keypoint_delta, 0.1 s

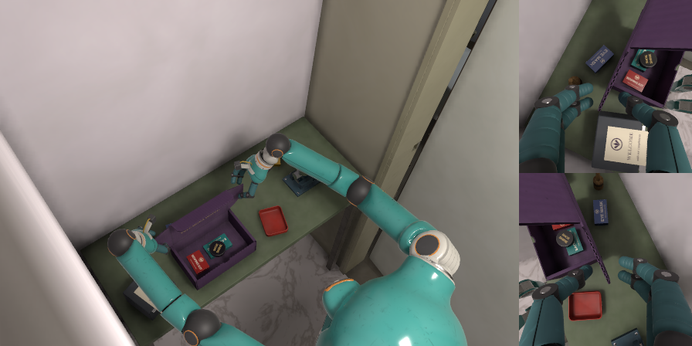R -23 1482 876, -48 87 -10, -28 -4 96, 36, tips 0 -27 145, 12 27 146, -12 26 147. L -265 1486 688, 23 87 43, 86 3 -51, 36, tips 0 27 146, 12 -25 147, -12 -25 147. Base. Camera 1660, 2 85 53, 100 -3 0

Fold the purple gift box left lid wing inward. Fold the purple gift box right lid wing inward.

R500500500498499507502500493t500504500i500496500m500496500 L500500500492499504507499495t500495500i500506500m500506500 B500500500
